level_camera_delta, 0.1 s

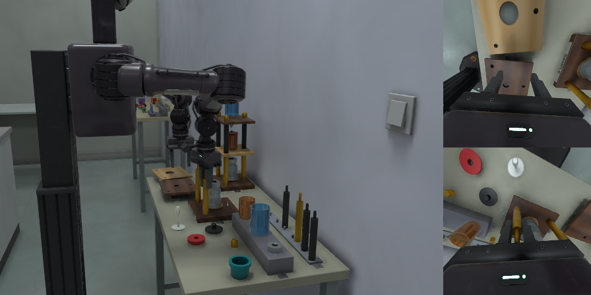R -50 467 1396, 1 100 1, -68 0 73, 20. L -171 489 1729, 0 100 0, 96 0 27, 61. Base. Camera 602, 0 23 97, 100 -1 0

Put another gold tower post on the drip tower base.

R499502500500500500515 L500500500 B500500500
